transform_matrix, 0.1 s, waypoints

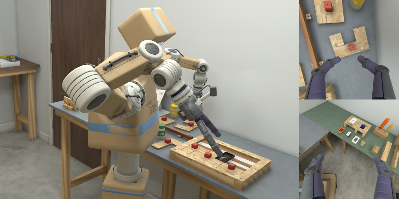R 322 -432 1281, 68 -7 -73, -4 -100 6, 126, tips 0 -74 146, 0 74 147. L 273 688 969, -7 20 -98, 67 74 10, 43, tips 0 30 146, 0 -30 146. Base. Camera 223 -1330 1675, -10 95 -31, 99 13 7
right matrix: 0.735 -0.038 0.677 0.322 0.014 -0.997 -0.071 -0.432 0.678 0.062 -0.733 1.281; gripper: 0.126; thumb: 0.000 -0.074 0.146; index: 0.000 0.074 0.147
left matrix: -0.741 0.668 -0.066 0.273 0.647 0.737 0.198 0.688 0.181 0.104 -0.978 0.969; gripper: 0.043; thumb: 0.000 0.030 0.146; index: 0.000 -0.030 0.146
base: 0.000 0.000 0.000

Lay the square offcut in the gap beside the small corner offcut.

right matrix: 0.735 -0.038 0.677 0.322 0.014 -0.997 -0.071 -0.432 0.678 0.061 -0.732 1.281
left matrix: -0.723 0.677 -0.140 0.246 0.649 0.734 0.200 0.702 0.238 0.054 -0.970 0.960; gripper: 0.044
base: 0.001 -0.001 -0.001
